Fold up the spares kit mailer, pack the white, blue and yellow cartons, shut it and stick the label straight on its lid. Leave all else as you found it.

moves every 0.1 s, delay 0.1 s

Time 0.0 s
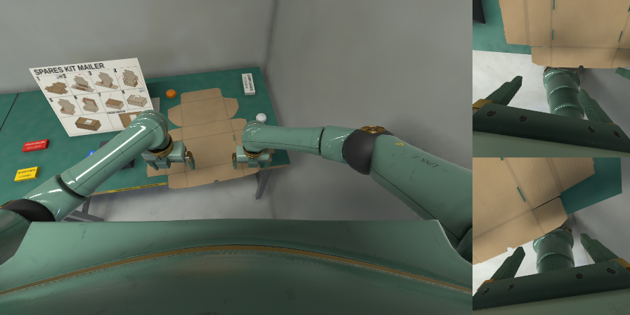C562 R515674336500600500600500501110e566582301 L450648323500600501600500501110e401594268 E500562

hold
E500491
E501469
E501447
E501438
E501451
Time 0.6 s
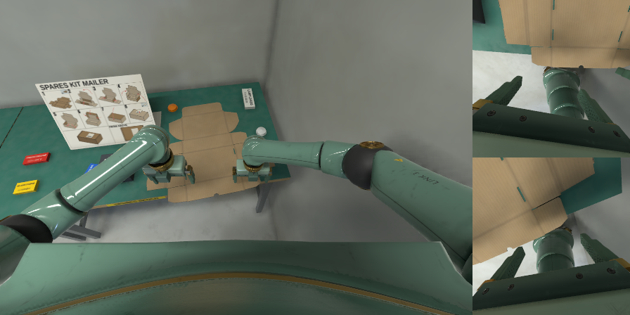C556 R515675334500600500600500501110e566583299 L450650321501600501600499500110e401596267 E500557

hold
hold
hold
hold
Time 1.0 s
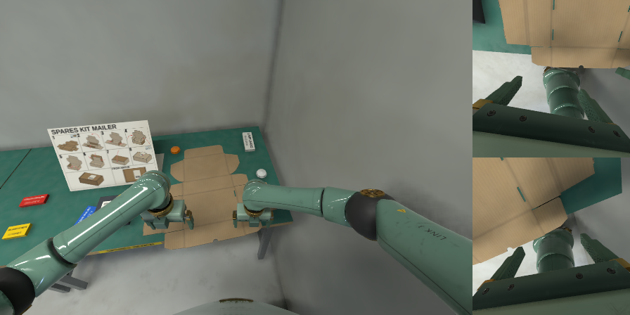C547 R515678332500600500600500501110e566586297 L450652319501600501600499500110e401598265 E500547

hold
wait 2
B501504499
B503511498
L499500500 B505521497
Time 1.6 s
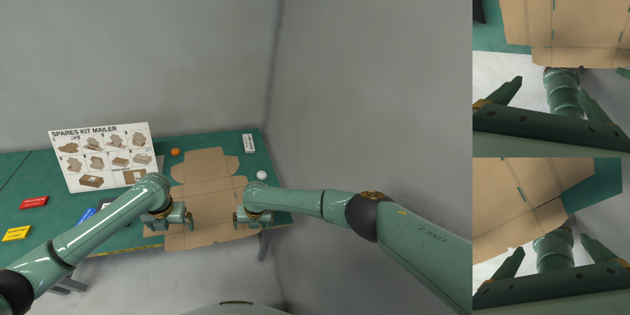C547 R515678332500600500600500501110e566586297 L450652319500600501600500500110e401598264 E500547

B507530495
B509539493
B510546492
B511552492
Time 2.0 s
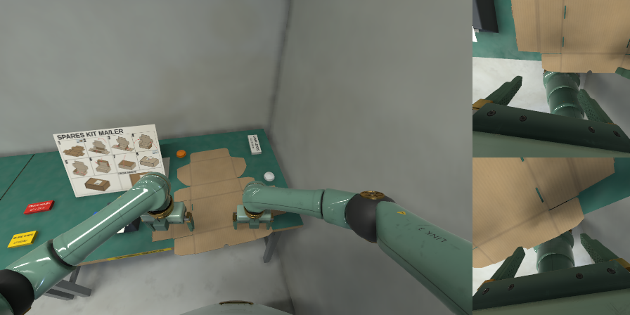C547 R515678332500600500600500501110e568586296 L450652319500600501600500500110e403598264 E500547

B513556491
B514559490
B514561490
B514560490
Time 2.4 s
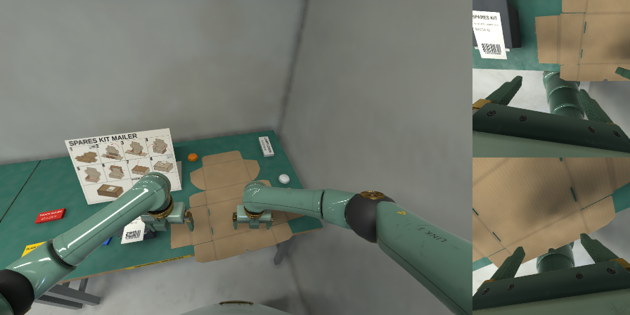C547 R515678332500600500600500501110e569586296 L450652319501600501600499500110e404598263 E500547

B514558491
B512553491
B511548492
B510541493
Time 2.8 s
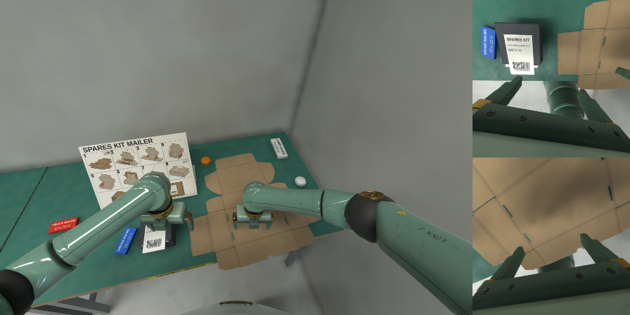C547 R515678332500600500600500501110e569586296 L451652319501600500600499500110e404598264 E500547

B508533495
B505524496
R502499499 B503514498
hold
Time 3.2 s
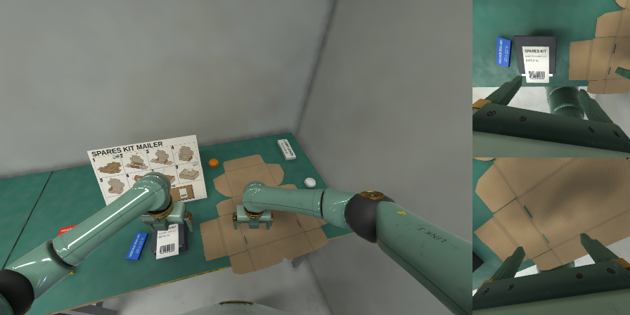C547 R516678332500600500600500501110e568586296 L451652319501600500600499500110e403598264 E500547

hold
hold
hold
hold
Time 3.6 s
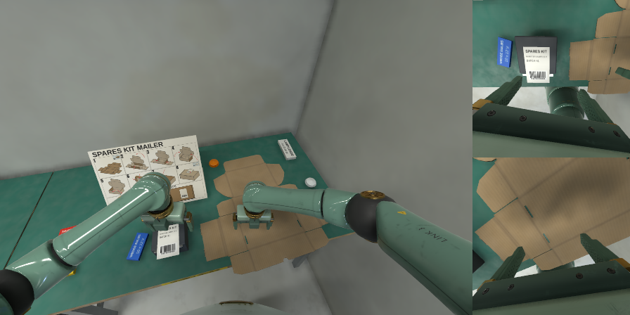C547 R515678332500600500600500501110e566586297 L450652319500600501600500500110e401598265 E500547

R508492499501492499500 L509496503500499500500
R517485499502484499500 L520493507500497500500
R521481500502481499500 L526491509501497500500
R520482499502480498500 L526492508501497500500
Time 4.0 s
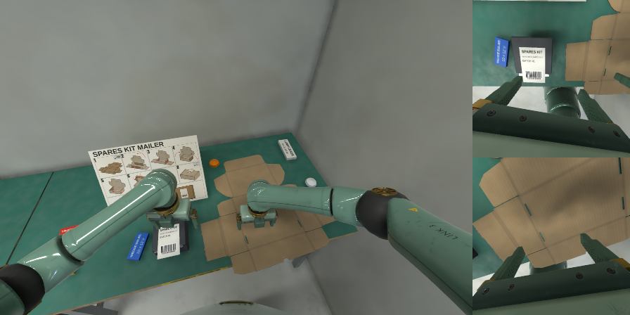C547 R519674331501600502599499515110e571584297 L455651321501600501600499503110e404599267 E500547

R518481499502480498500 L524492508500497500500
R517482498502481498500 L523492508500497500500
R516481499502481498500 L524491509501497500500
R516482498501481498500 L525491509501497500500
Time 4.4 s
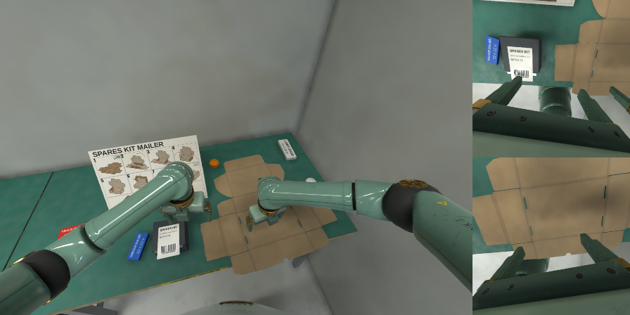C547 R527666331502600506591495542110e582579298 L466647324500600501600500507110e412599273 E500547

R516481498501481498500 L525491508500497500500
R515482497502480499500 L524491508500497500500
R514481497502480499500 L524492508501497500500
R514481496502481498500 L524492508501497500500
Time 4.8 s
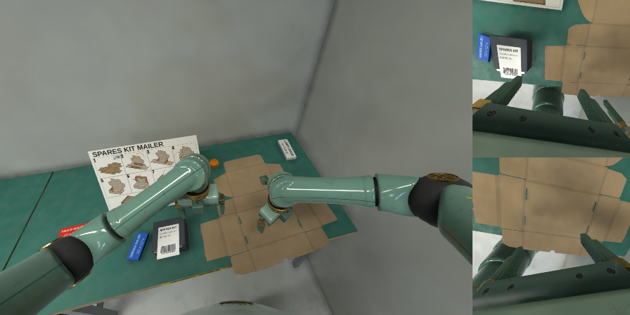C547 R533658330502599510574492566110e591573298 L476644328500600501599500511110e420599279 E500547

R514481496502481498500 L524491508501497500500e524498510
R513482496502481498500 L524491508500497500500
R512481495502481498500 L524491509500497500500
R512481494501481498500 L524492509501497500500
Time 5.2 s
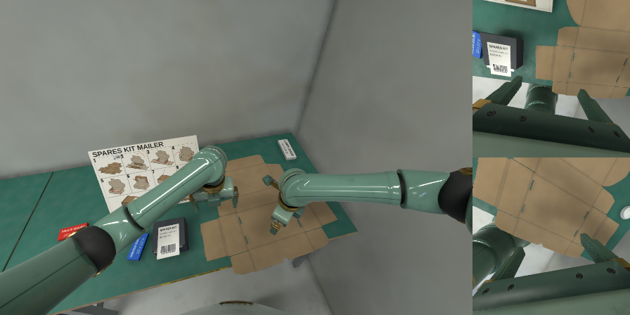C547 R539650329501599514553488584110e599568297 L486640332500600502599500516110e430597284 E500547

R512481494502481498500e517484496 L524492508501497500500
R512482493502481498500 L524492508501497500500
R512481493502481499500 L524491508501497500500
R512481492501481499500 L524491508501497500500
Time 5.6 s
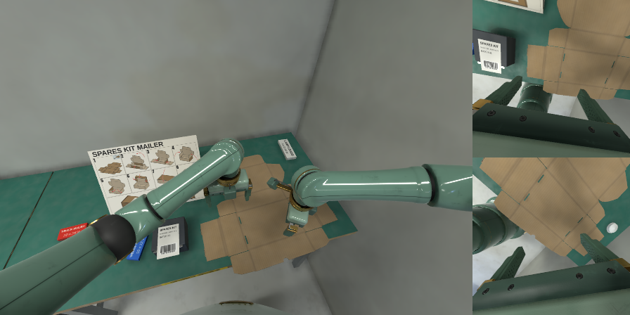C547 R544642326499599517527484595110e606562294 L496637335499600502598500520110e439594288 E500547

R511482491502480498500 L525491508500497500500
R511482490502480498500 L524491508500497500500
R511482490502481498500 L524491508501497499500
R511481490502481498500 L524491509501497499500
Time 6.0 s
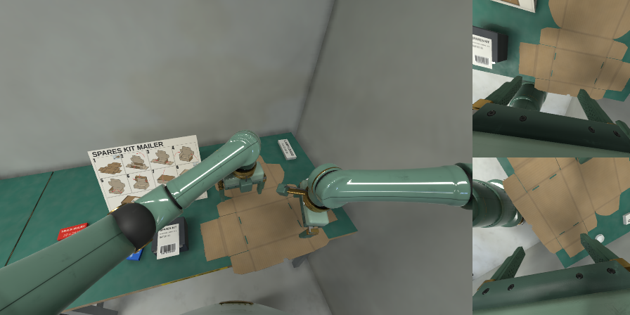C547 R549635322496598519498481598110e614556290 L506633339499600502597501525110e449590292 E500547

R511481489502481498500 L524492508501497500500
R510483489502482499500 L522492508501497500500
R506490492501489499500 L514495505
R502496497 L505497501
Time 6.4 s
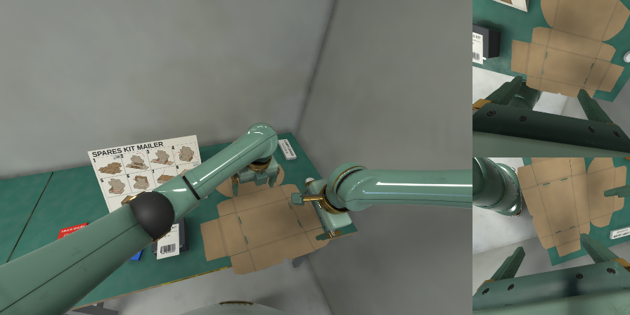C547 R553627318493597521472478593110e621551284 L516630342499600503596500529110e459584295 E500547

L500499500
R499499500
hold
hold
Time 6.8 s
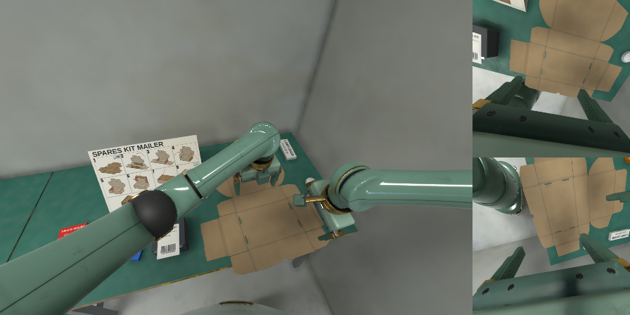C547 R553627317493598521471478593110e622551283 L516630343499600503596500529110e461583295 E500547

hold
R500501500 L499501499
R500505500e500506499 L499505500e501505500
R500510499e501514498 L500510500e501510500
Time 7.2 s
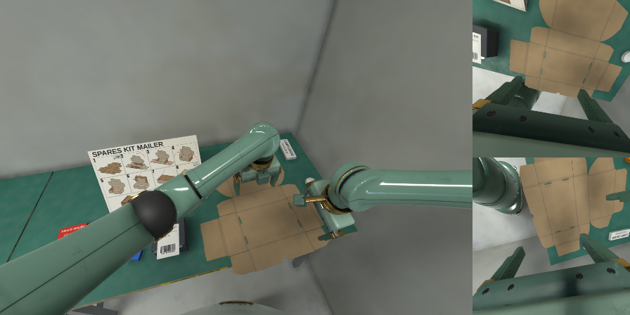C547 R553627317493598521471478593110e622551283 L516630342499600503596500529110e460583295 E500547

R500515499e501521498 L501515500e501517501
R500520499e501525499 L500520500e500522501
R499524500e501528499 L500524500e499524501
R500527500e501529499 L499527500e499524500
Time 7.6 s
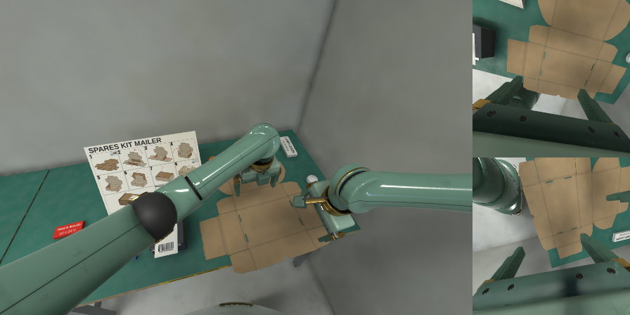C547 R553628317493598521471478593110e622552282 L516631342499600503596500529110e460582294 E500547

R500526500e501528499 L500526500e500523500
R500521500e501524499 L500521499e500522501
R500518500e501522500 L500518499e499521502
R500519500e501522500 L500519499e499522502
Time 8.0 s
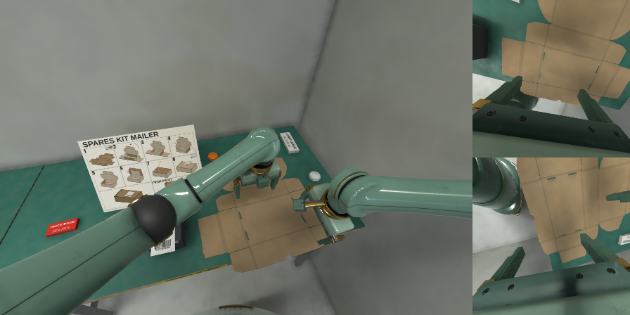C547 R553629316494598521471478593110e622554280 L516632341499600503596500529110e460584293 E500547

R499520499499500500500e501523500 L500520500e500523502
R500521499e501524500 L500521500e500523502
R500520500e501523500 L500520500e500523502
R500521500e501524500 L499521499e500523502
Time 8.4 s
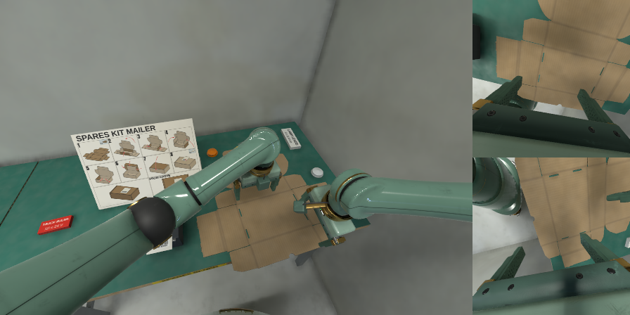C547 R554629314493598520471479593110e622555279 L516632339499600503596500529110e460584293 E500547

R499520499e501523500 L500520499e499523502
R499519499e502522501 L500519500e499523502
R500520500e502523501 L500520500e500523503
R500521500e502524501 L499521500e499524502
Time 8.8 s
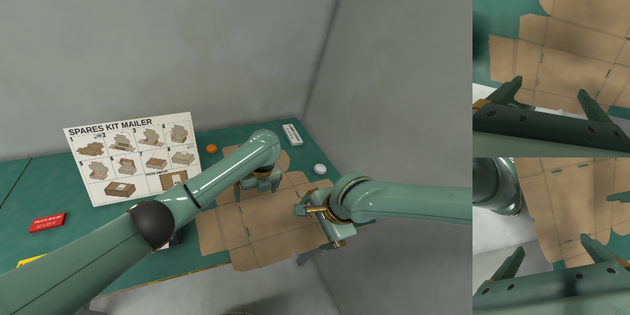C547 R553629312493598520472479593110e623556278 L516632337499600503596500529110e459585291 E500547

R500521500e502524501 L499521500e499524502
R500520499e502523501 L500520499e500524503
R500520500e502524501 L500520499e500524503
R500520500e502525501 L500520500e499524503
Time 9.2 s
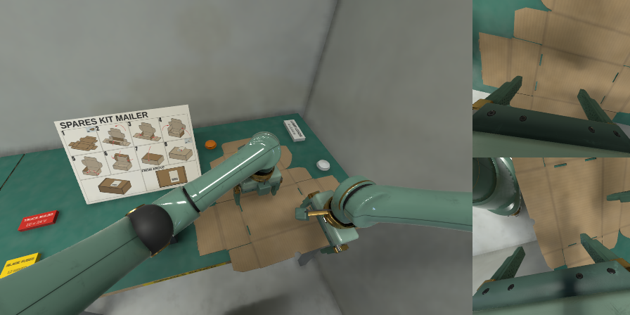C547 R553629310493598520471479593110e623558276 L516632335499600503596500529110e459587290 E500547

R500521500e502525501 L500521500e499524503
R500520499e502525501 L500520500e499524503
R499517499e502523501 L500516500e500524503
R499512499e503520501 L499511500e500521504
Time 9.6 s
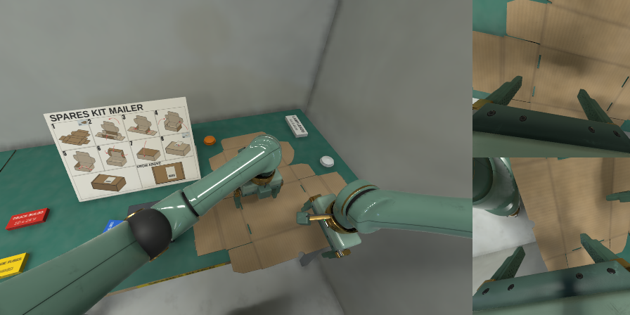C547 R554629307493598520471479593110e624559273 L516632332499600503596500529110e458588288 E500547

R500506500501500500500e502513500 L500506499e500513503
R500501500e502506498
hold
L500500499
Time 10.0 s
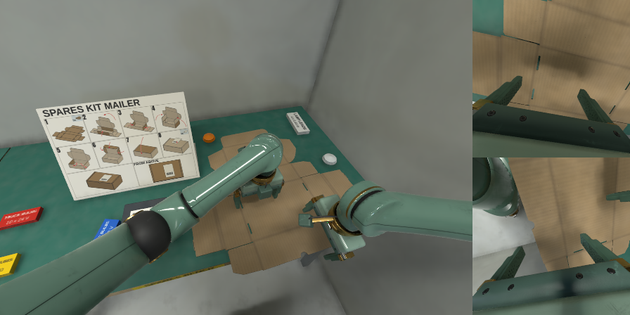C547 R553626306493598521472478593110e625561272 L516629331499600504596500529110e458589288 E500547

hold
hold
R499509502503498506500 L501511500
R499516503507497512500 L502521501500499500500
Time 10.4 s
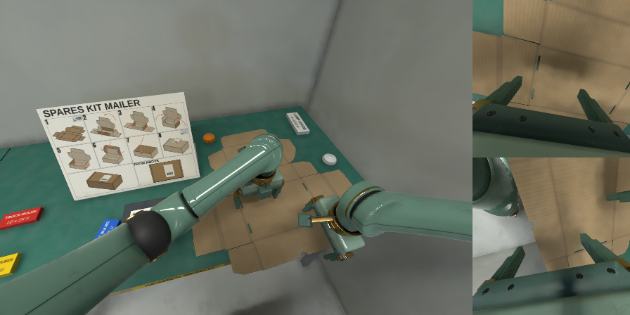C547 R553627306493597521471477593110e625561272 L516630331499600503596500529110e458589288 E500547

R501520504509497515500 L503526501
R501517504509497515500 L503523501
R500510502506497510500 L501515501
hold
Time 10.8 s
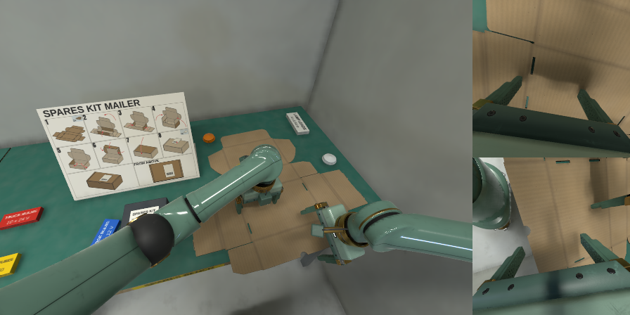C547 R553634308473591531473462589110e629562262 L517640332499600503595500530110e459590287 E500547

R500500500
hold
hold
L499503500
L499506499
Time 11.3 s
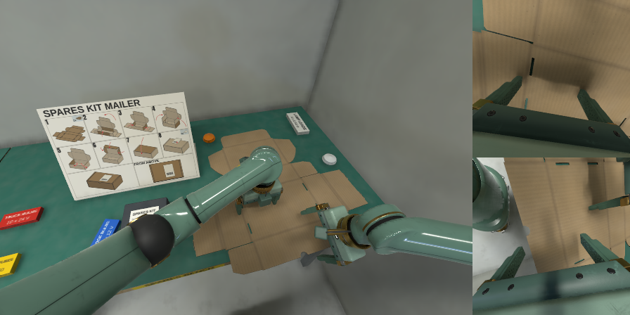C547 R553635308471590532473460588110e630561260 L518641332499600503596500530110e460590286 E500547

L500507499
L500507500
L500509500
L500511500
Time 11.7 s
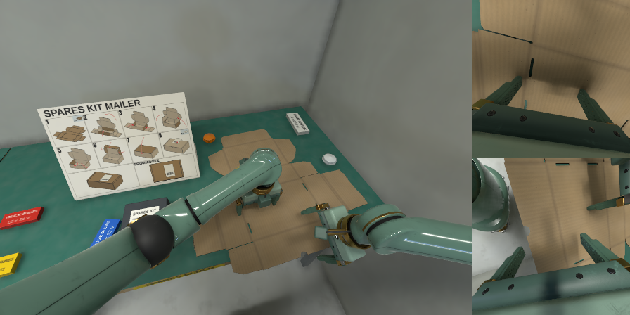C547 R553635308471590532473460588110e630562260 L518642332500600504595499530109e460591287 E500547

hold
L499512499
hold
hold
R499508505503498506500
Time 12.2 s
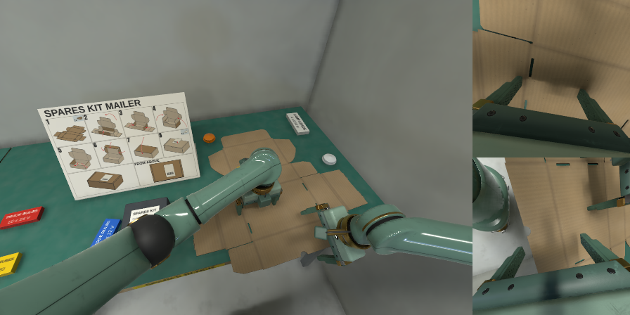C547 R553635308471590532473460588110e630562260 L518642332500600504595499530109e460590287 E500547

R498515509506496511500
R499514510505497509500 L500512499500500501500
R499508509503498505500
R498499507
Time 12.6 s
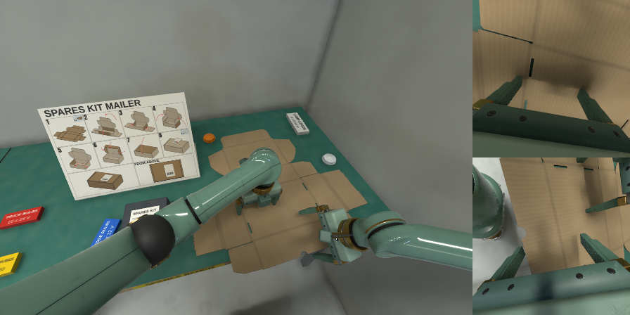C547 R553639311461585536474452584110e631563258 L518642332500600504595499530109e460591287 E500547

R499491504
R500486503498500500500
R500486504496500499500
R499485507495500499500
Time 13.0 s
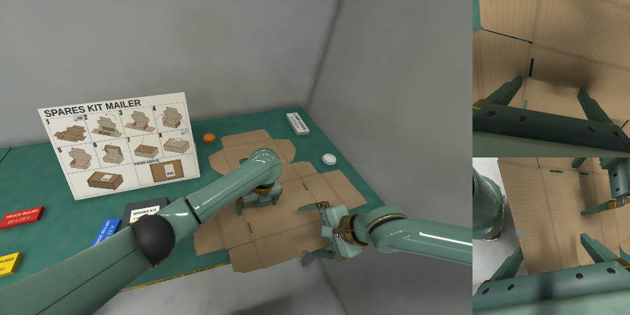C547 R552636312460585535474453585110e631562259 L518642333500600504595499530109e460590287 E500547

R498485509494500498500
R498484512494501498500
R497484514494501499500
R496486518494500500500
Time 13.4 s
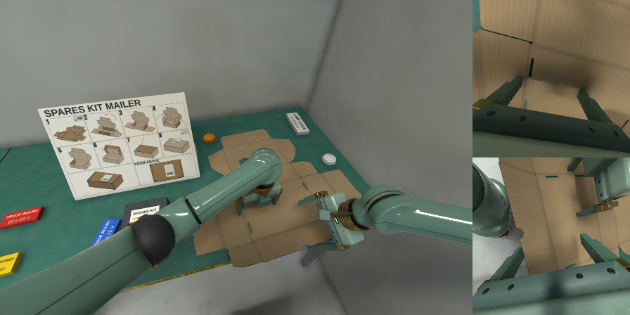C547 R552629314463589526473462589110e631559263 L518642333500600504595499530109e460590287 E500547

R494488521493500500500
R494491524494500500500
R493493525494500500500
R493496525494500500500
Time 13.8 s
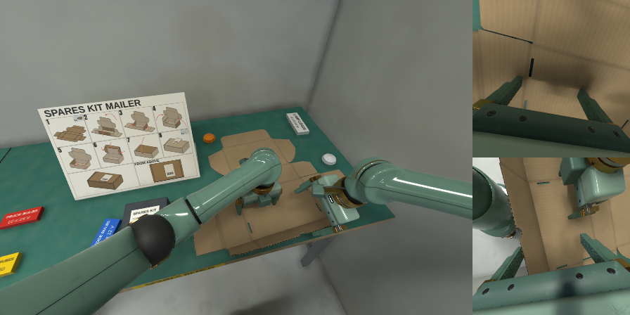C547 R549625321463591516472472592110e627558271 L518642333499600504595499530109e460590287 E500547

R493498525495500499500
R494500525496501499500
R494502524497501499500
R494505523
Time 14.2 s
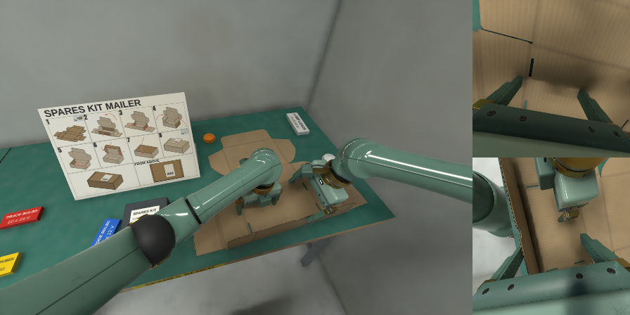C547 R547624330464593508472481594110e621558279 L518642333500600504595499530109e460590287 E500547

R494508522
R494511521
R495514520
R495518518e487507510
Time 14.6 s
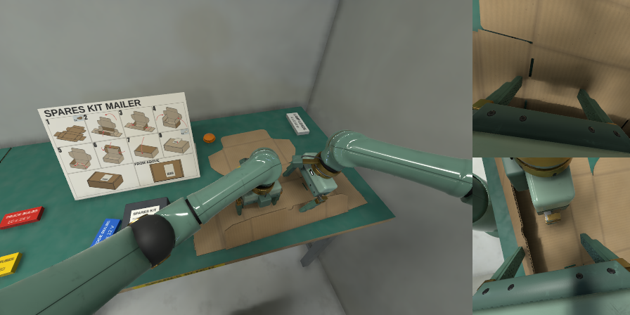C547 R544627338465593507472482594110e615560285 L518642332500600504595499530109e460590287 E500547

R496520516
R497521512
R498523511
R498524510 L500513499
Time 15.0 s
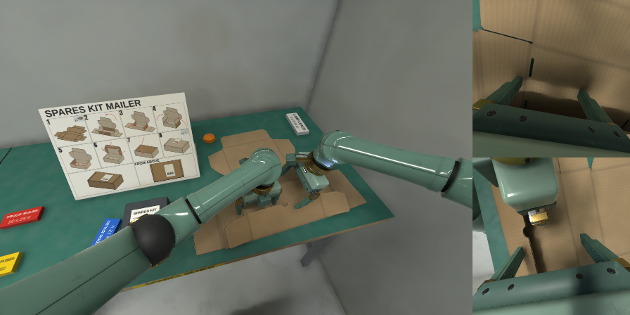C546 R543631343465594505471484594110e610562290 L518642333499600505595499530109e460590288 E500547

R499524508 L500514499
R499522508
R499521507
hold
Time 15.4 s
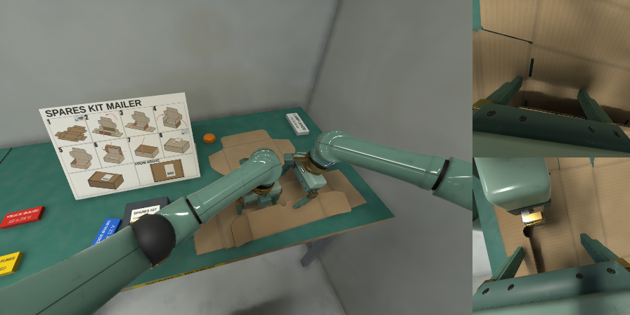C546 R543633344466594503471487595110e608563292 L518642333499600505595499530109e460590288 E500547

hold
hold
L499513499
R500511503504500501500
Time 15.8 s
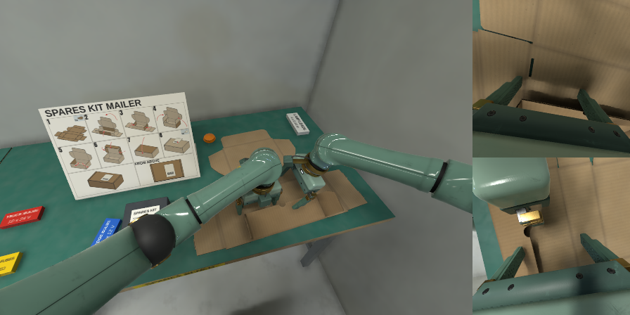C546 R542635345466594505471484595110e608564291 L518642333499600504595499530109e460590288 E500547

R502498497503501496500
R504481489501502489500
R507472489498505488500
R509473495495510492500 L499512499
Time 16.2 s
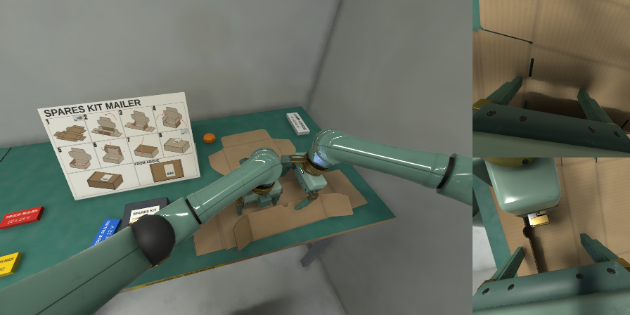C547 R543629341475597505472488595110e609561291 L518642332500600504595499530109e460590287 E500547

R511480501493514495500
R511484504492516497500
R511487506492516498500
R511489509492517498500
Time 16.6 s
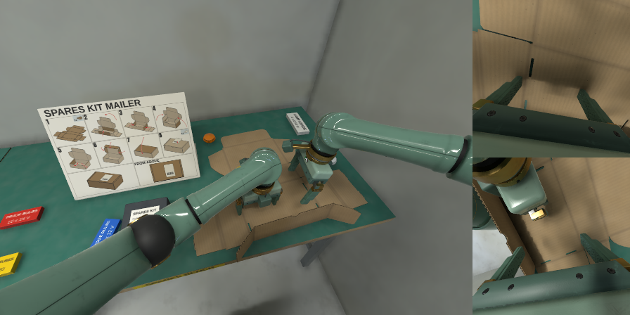C547 R547621341482598499491499600110e609554293 L518642332500600504595499530109e460590287 E500547

R512494513494518497500
R513499518497518496500
R513502521498518496500
R513503521499518496500
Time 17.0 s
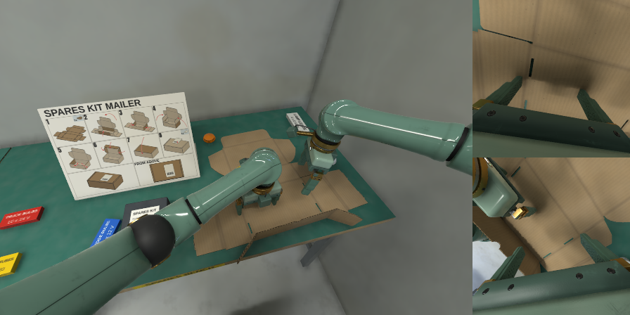C547 R552618346486599496517506598110e607551295 L518642332500600504595499530109e460590287 E500547

R513504521499518496500
R513504522499519496500
R513503522499519496500
R513503521499518496500
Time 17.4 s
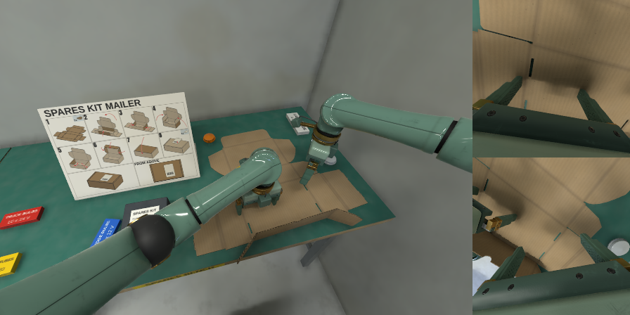C547 R558620355490599497543507590110e603550298 L518642332500600504595499530109e460590287 E500547

R511506520499518497500
R507510519500519498500
R505512517500519498500
R504512517500519498500
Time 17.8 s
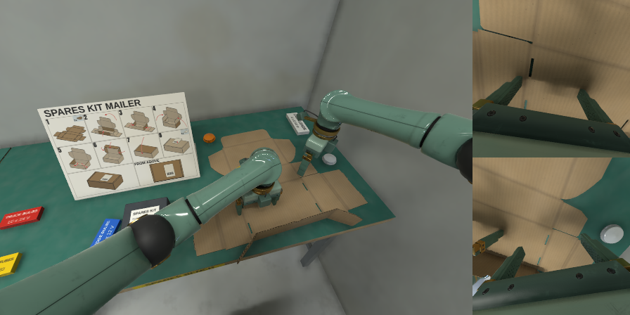C547 R561622363493600498566506575110e598550301 L518642332500600504595499530109e460590287 E500547

R504512517500519498500e482502508
R504513517500519498500
R504517515500518499500
R504524512499518499500
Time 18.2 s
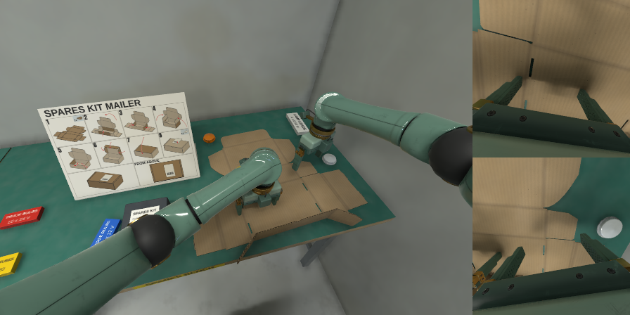C547 R563627370496600499584504554110e590552305 L518642332500600504595499530109e460590287 E500547

R503530508499514500500
R501532505500508500500
R501525502500503500500
hold
